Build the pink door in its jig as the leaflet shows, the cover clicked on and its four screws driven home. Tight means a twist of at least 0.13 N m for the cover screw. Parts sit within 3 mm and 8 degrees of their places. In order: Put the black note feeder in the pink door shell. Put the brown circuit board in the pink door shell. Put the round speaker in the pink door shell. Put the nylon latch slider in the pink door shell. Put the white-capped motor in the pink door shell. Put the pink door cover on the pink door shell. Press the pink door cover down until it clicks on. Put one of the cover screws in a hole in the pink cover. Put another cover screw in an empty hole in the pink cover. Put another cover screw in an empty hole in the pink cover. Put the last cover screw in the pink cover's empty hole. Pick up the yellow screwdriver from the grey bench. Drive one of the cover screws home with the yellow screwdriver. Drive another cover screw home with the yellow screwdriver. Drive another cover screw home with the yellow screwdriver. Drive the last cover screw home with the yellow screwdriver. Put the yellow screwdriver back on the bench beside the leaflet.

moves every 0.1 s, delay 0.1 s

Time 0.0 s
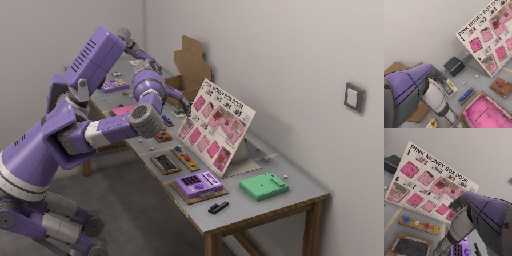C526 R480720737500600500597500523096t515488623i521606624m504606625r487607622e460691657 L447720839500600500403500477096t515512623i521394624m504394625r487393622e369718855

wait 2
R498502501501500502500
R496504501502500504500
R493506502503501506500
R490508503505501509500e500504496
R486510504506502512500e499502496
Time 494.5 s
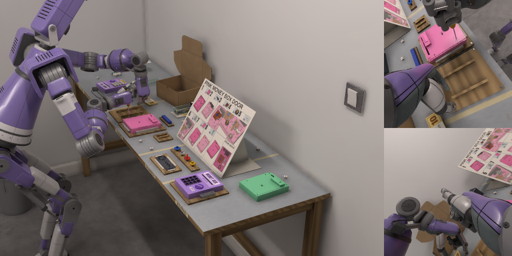C526 R423738851513493599599490486000t566595580i523544559m505542550r488541547e398750733 L429763876470582549457443570018t515476624i515430625m507457574r490460566e370721898

R491503498500476500500
R496502498500487500500
R499500499
R500500500
hold
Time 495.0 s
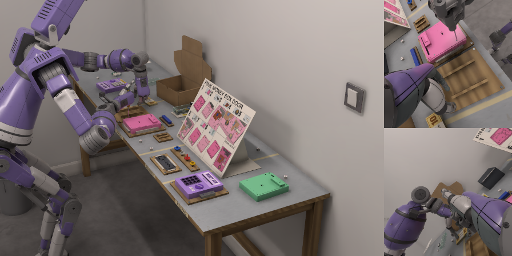C526 R419739851485493599598490514000t566595580i523544559m505542550r488541547e401744727 L429763876470582549457443570018t515476624i515430625m507457574r490460566e370721898

hold
R501501500
R500502500
R500504501
R500504502
R501504501499504500500
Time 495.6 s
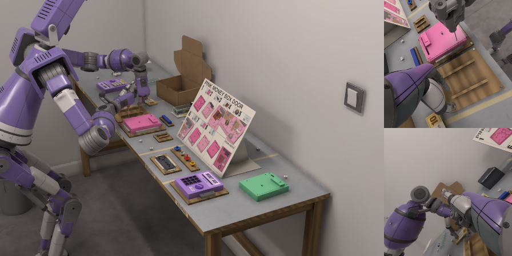C526 R419739851485493599598490514000t566595580i523544559m505542550r488541547e401745727 L429763876470582549457443570018t515476624i515430625m507457574r490460566e370721898

R504504501499510500500
R507503502500516500500
R508503502501520501500
R509503501501522501500
R510503500501523501500
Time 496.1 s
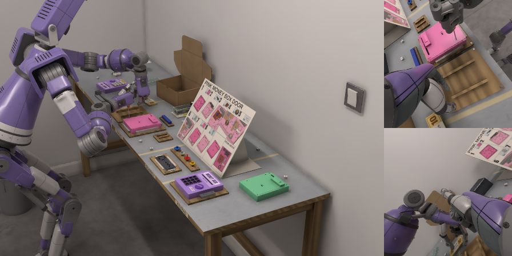C526 R423740852513495599598489486000t566595580i523544559m505542550r488541547e396753735 L429763876470582549457443570018t515476624i515430625m507457574r490460566e370721898

R510503499501525501500
R510503499502525500500
R510503498502525500500e479520536
R511503497501525500500
R511503496501526500500
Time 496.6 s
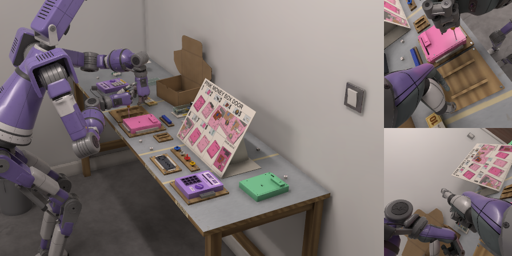C526 R430740850553495584584489446000t566595580i523544559m505542550r488541547e386763752 L429763876470582549457443570018t515476624i515430625m507457574r490460566e370721898

R510503495501527500500
R509503493501527500500
R509503493502527500500e487503540
R508503492502527500500e491500540
R508503491501527499500
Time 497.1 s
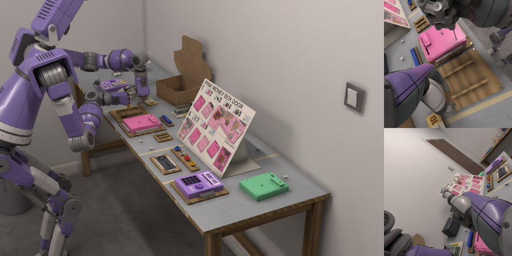C526 R436740845586495550550490414000t566594580i523544559m505542550r488541547e378766773 L429763876470582549457443570018t515476624i515430625m507457574r490460566e370721898

R506503492501523499500
R504503493501518499500e502494525
R502503496501511499500e506495514
R501503498501505499500
hold
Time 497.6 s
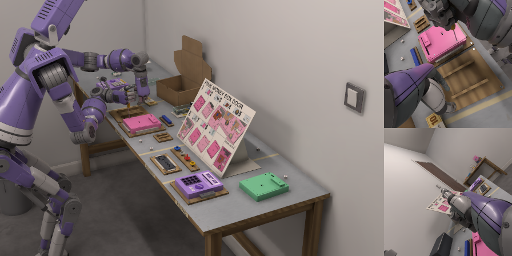C526 R439740842596495526526489404000t566595580i523544559m505542550r488541547e378764783 L429763876470582549457443570018t515476624i515430625m507457574r490460566e370721898

hold
R500499499
R499496499501498499500
R496495504501487499500
R493496509500473499500
R489498512500460499500e516502441
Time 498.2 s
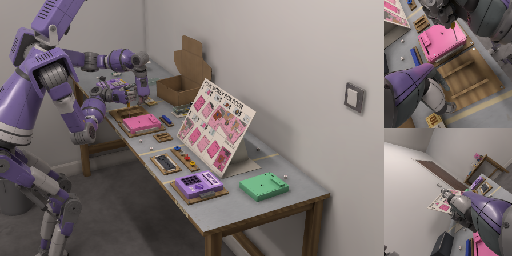C526 R437738843592494538538490408000t566595580i523544559m505542550r488541547e378766776 L429763876470582549457443570018t515476624i515430625m507457574r490460566e370721898

R485499513500451500500e528493426
R481500512500446500500e536480418
R478500508500446500500e541466420
R479500503500451500500e539458432
R482500500500458500500e532457447
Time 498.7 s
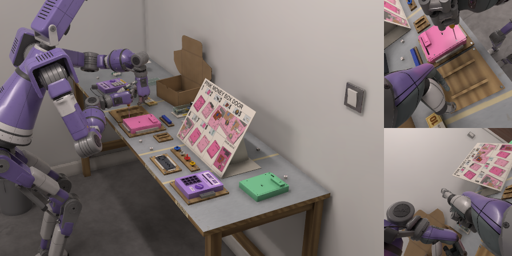C526 R427738851537494593592490463000t566595580i523544559m505542550r488541547e392759744 L429763876470582549457443570018t515476624i515430625m507457574r490460566e370721899

R487502498500468500500
R491503498499477500500
R496502499499487500500
R499501499
hold
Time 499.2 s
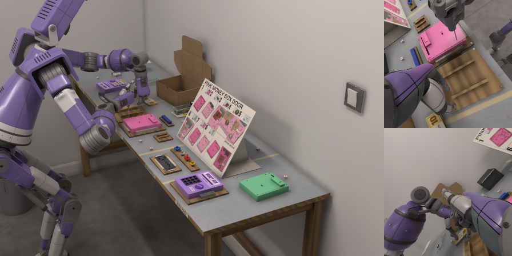C526 R419739851485494599599490514000t566595580i523544559m505542550r488541547e402744727 L429763876470582549457443570018t515476624i515430625m507457574r490460566e370721898

R500500500
R500499500500498500500
R495497498501487500500
R491495496501477500500
R492498495500477500500e498494490
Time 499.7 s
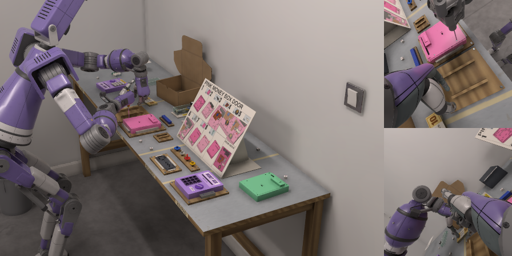C526 R418738851478493597597490522000t566595580i523544559m505542550r488541547e402743726 L429763876470582549457443570018t515476624i515430625m507457574r490460566e370721898

R495502495499483500500e507489494
R497502497499487500500e521477498
R496500497500487500500
R496499496500486500500
R496499495500486500500e525469504
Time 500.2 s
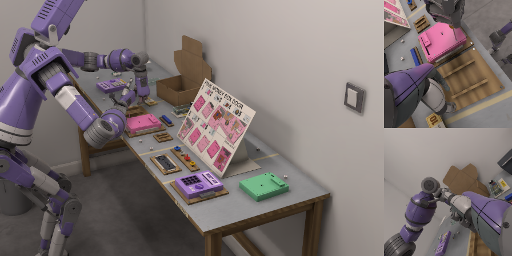C526 R413738848446494584584489553000t566595580i523544559m505542550r488541547e413729724 L429763876470582549457443570018t515476624i515430625m507457574r490460566e370721898

R496499496500487500500e518478506
R495499496500485501500e517479508
R495499493500477500500e523472516
R494500489500468500500
R493501486499463500500
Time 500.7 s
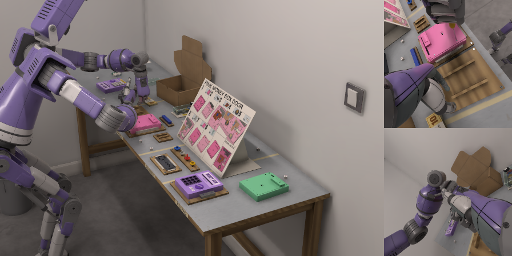C526 R410738845426493567567489573000t566595580i523544559m505542550r488541547e421719727 L429763876470582549457443570018t515476624i515430625m507457574r490460566e370721898

R495501486499465500500
R497500488499470500500
R499501491500479500500
R499502495500486500500
R499502498
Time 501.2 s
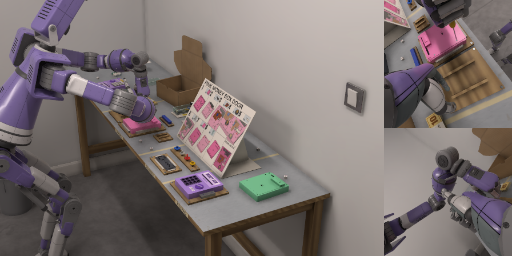C526 R407739836402494516517490598000t566595580i523544559m505542550r488541547e431710745 L429763876470582549457443570018t515476624i515430625m507457574r490460566e370721898

hold
hold
hold
R501501500
R500502500
R499503499
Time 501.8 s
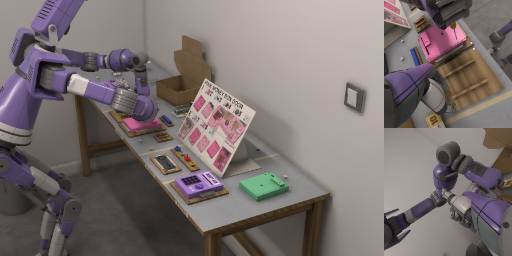C526 R407739835401494513513490599000t566595580i523544559m505542550r488541547e431710745 L429763876470582549457443570018t515476624i515430625m507457574r490460566e370721898

R499504499
R500503501500504500500
R500503504500510500500
R501503506500516501500
R501503508500520501500
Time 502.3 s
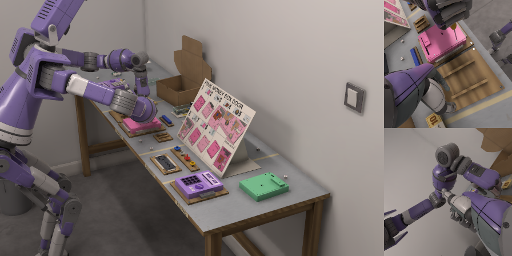C526 R407740837403495522522489597000t566595580i523544559m505542550r488541547e429712741 L429763876470582549457443570018t515476624i515430625m507457574r490460566e370721898

R502503509500522501500
R503503510500524502500
R504503510500525502500
R504503509500525502500
R505503508500524502500
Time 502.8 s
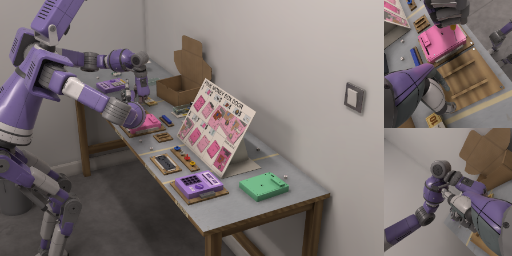C526 R409740843419495559559489580000t566595580i523544559m505542550r488541547e422719729 L429763876470582549457443570018t515476624i515430625m507457574r490460566e370721898

R505503508500523502500
R506503507500521502500
R506503506500520502500
R505503505500517502500
R504503504500513501500
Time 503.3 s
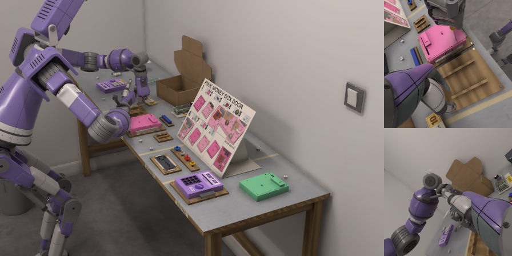C526 R413740848447494584584489553000t566595580i523544559m505542550r488541547e405738723 L429763876470582549457443570018t515476624i515430625m507457574r490460566e370721898

R503503501500508501500
R501503500
hold
hold
R501498499
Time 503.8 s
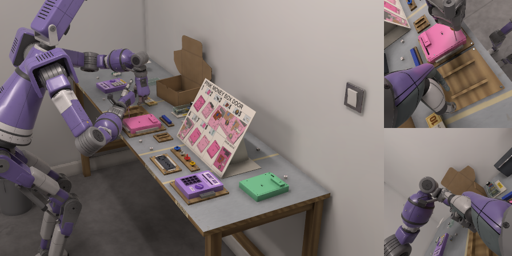C526 R414740849455495589589489545000t566595580i523544559m505542550r488541547e398745724 L429763876470582549457443570018t515476624i515430625m507457574r490460566e370721898

R501493499
R501486500
R500483500
R500489500
hold
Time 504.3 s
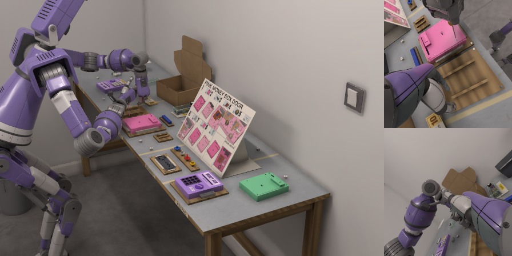C526 R414734849455494589589490545000t566595580i523544559m505542550r488541547e396746724 L429763876470582549457443570018t515476624i515430625m507457574r490460566e370721898

hold
R500500500
hold
R499500499 L500500499
R499500497 L499500497 B502502500
R499500495 L499500495 B503504500
R499500495 L499501494 B504505500
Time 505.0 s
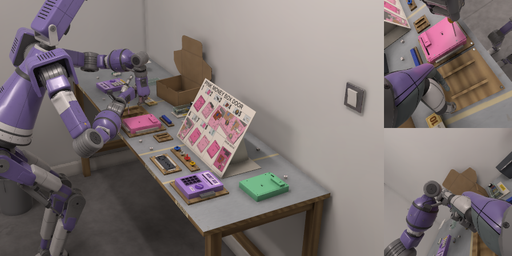C526 R414734848455494589589490544000t566595580i523544559m505542550r488541547e395746724 L429763876470582549457443570018t515476624i515430625m507457574r490460566e370721899

R498500493 L498501493 B505506500
R498500490 L498500490 B506508500
R498500489 L498500489 B507509500
R498500489 L497500489 B507510500
R497500487e504483486 L497500487 B508511500
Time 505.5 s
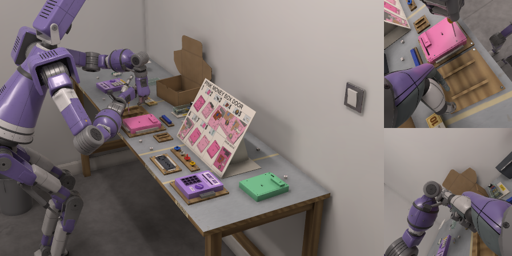C526 R414734849455494589589490544000t566595580i523544559m505542550r488541547e397741723 L429763876470582549457443570018t515476624i515430625m507457574r490460566e372722903

R497500485 L497500485 B509512500
R497500486 L497500486 B510512500
R497500485 L497500484 B510512500
R496500485 L497500484 B510513500
R496499483 L497500484 B510513500
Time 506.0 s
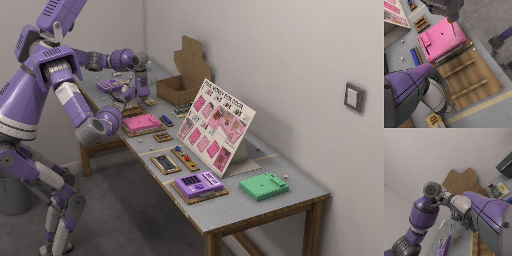C526 R414734849455494589589490544000t566595580i523544559m505542550r488541547e400731724 L429763876470582549457443570018t515476624i515430625m507457574r490460566e375724908

R496500484 L497500484 B510513500
R497500485 L497500485 B510513500
R497500485 L496500484 B510513500
R497500485 L496500485 B510512500
R497500486 L497500486 B509511500
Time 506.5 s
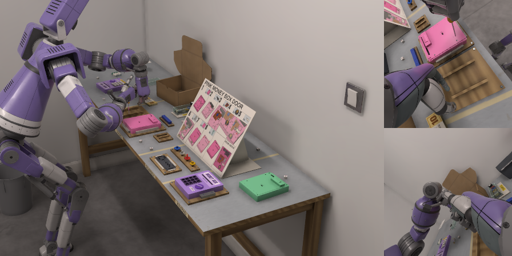C526 R414734849455494589589490544000t566595580i523544559m505542550r488541547e401723726 L429763876470582549457443570018t515476624i515430625m507457574r490460566e378725912

R497500487 L498500487 B508511500
R497500488 L498500487 B507510500
R497500490 L497500489 B507509500
R498500491 L498500491 B506507500
R499500493 L499500493 B505506500
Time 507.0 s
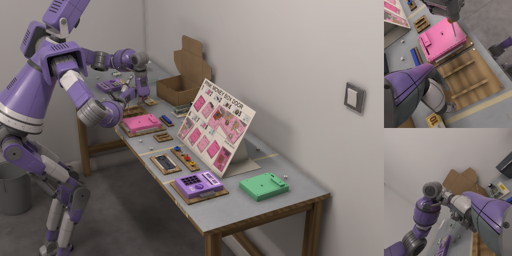C526 R414734849455494589589490544000t566595580i523544559m505542550r488541547e402714729 L429763876470582549457443570018t515476624i515430625m507457574r490460566e381726916

R499500493 L499500494 B504505500
R499500496 L499500496 B503504500
R499500498 L499500498
hold
L500500499
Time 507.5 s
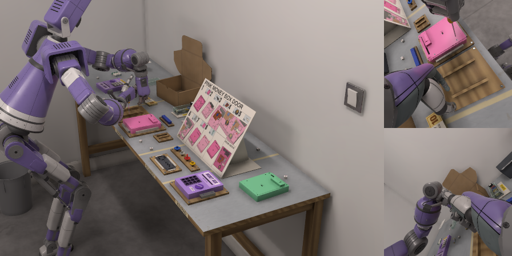C526 R414734849455494589589490544000t566595580i523544559m505542550r488541547e402712730 L429763876470582549457443570018t515476624i515430625m507457574r490460566e382726917

hold
hold
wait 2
R500501500 L500501500
Re499499501 Le498497499
Re498498501 Le497494499
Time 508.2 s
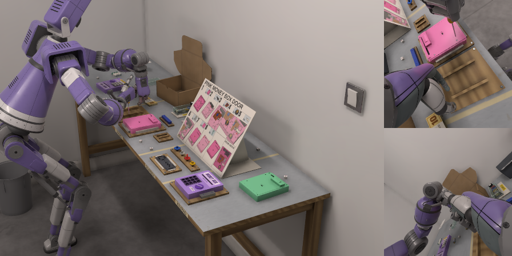C526 R414734849455494589589490544000t566595580i523544559m505542550r488541547e402712730 L429764876470582549457443570018t515476624i515430625m507457574r490460566e382726917

Re498497502 Le496492499
Re498497502 Le495492498
R500501500e497495503 L500501500e495489497
Re497495504 Le494487497
Re496493504 L499502499e494485496
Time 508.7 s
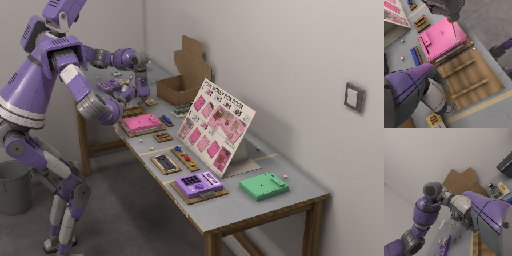C526 R414734849455494589589490544000t566595580i523544559m505542550r488541547e401709732 L429764876470582549457442570018t515476624i515430625m507457574r490460566e379721916

Re496492505 Le493484495
Re496491506 Le493482494
Re496491506 Le493481493
Re496491507 Le493481492
Re496491507 L500501500e493481491
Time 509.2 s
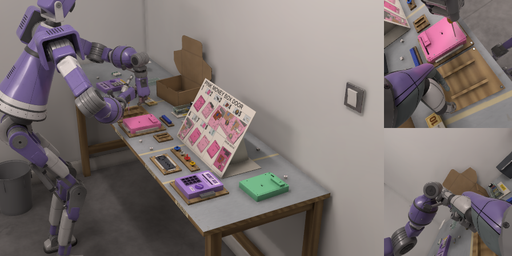C526 R414734849455494589589490544000t566595580i523544559m505542550r488541547e399705735 L429764876470582549457442570018t515476624i515430625m507457574r490460566e376711912

Re495490507 Le493480489
Re495490508 Le493480488
Re495491507 L500500500e494481488
Re496492506 Le495483489
R500499500e496492506 L500499500e496485489
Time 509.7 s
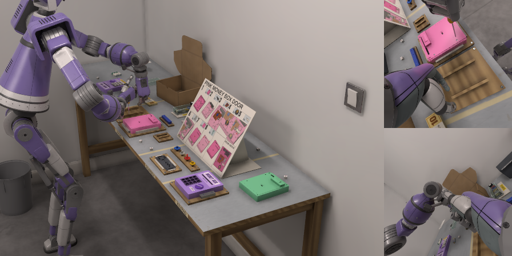C526 R414734849455494589589490544000t566595580i523544559m505542550r488541547e396700739 L429764876470582549457442570018t515476624i515430625m507457574r490460566e373700906

Re497494505 Le496488491
R500499500 L500499500e497490493
R500499500 L500498500e499493495
L500498500
R500500500
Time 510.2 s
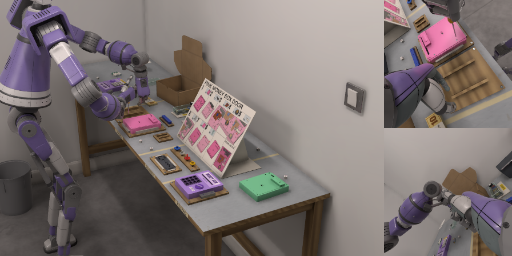C526 R414734849455494589589490544000t566595580i523544559m505542550r488541547e395698741 L429763876470582549458443570018t515476624i515430625m507457574r490460566e371696902

hold
hold
hold
hold
Re505496501
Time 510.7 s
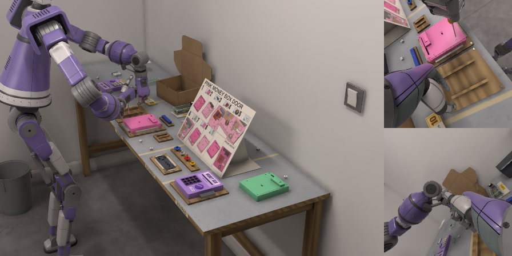C526 R414734849455494589589490544000t566595580i523544559m505542550r488541547e395698741 L429764876470582549457443570018t515476624i515430625m507457574r490460566e371696902

Re512492503
Re515489504
Re516489505
Re515489506
Re515489507 L500500500
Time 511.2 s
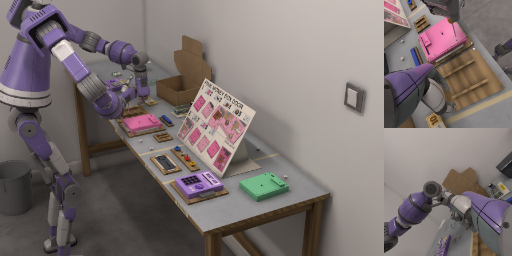C526 R414734849455494589589490544000t566595580i523544559m505542550r488541547e402693743 L429764876470582549457443570018t515476624i515430625m507457574r490460566e371696903

Re515489508
Re515489509
Re515489510
Re514490510
hold
